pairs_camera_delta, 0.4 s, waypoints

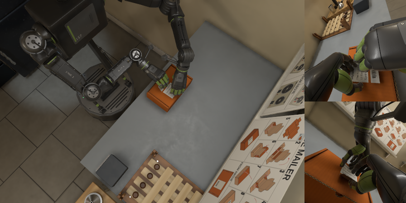R 67 -106 1175, 40 59 71, 70 31 -65, 18, tips 16 29 124, 21 62 126, 4 63 125, -13 63 122, -28 65 109. L 120 -85 1181, -5 20 98, 17 -96 21, 44, tips 15 -19 124, 22 -81 125, 3 -75 125, -13 -76 122, -27 -78 109. Base. Camera 1982, 3 -32 -95

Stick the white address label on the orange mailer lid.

R: position x=-8 y=-6 z=+2 rotation rx=+0.0 ry=-0.1 rz=+0.1 grip=-2 thumb thumb_x=-1 thumb_y=+2 thumb_z=+0 index index_x=+0 index_y=+1 index_z=-1 middle middle_x=+0 middle_y=+0 middle_z=+0 ring ring_x=+0 ring_y=+0 ring_z=+0 little little_x=+0 little_y=+0 little_z=+0 | L: position x=+1 y=+0 z=+16 rotation rx=+2.2 ry=+0.0 rz=+0.1 grip=+4 thumb thumb_x=-1 thumb_y=+0 thumb_z=+0 index index_x=-1 index_y=+6 index_z=+1 middle middle_x=+0 middle_y=-13 middle_z=+3 ring ring_x=+0 ring_y=+0 ring_z=+0 little little_x=+0 little_y=+0 little_z=+0 | base forward=+0 left=+0 turn_left=+0.0
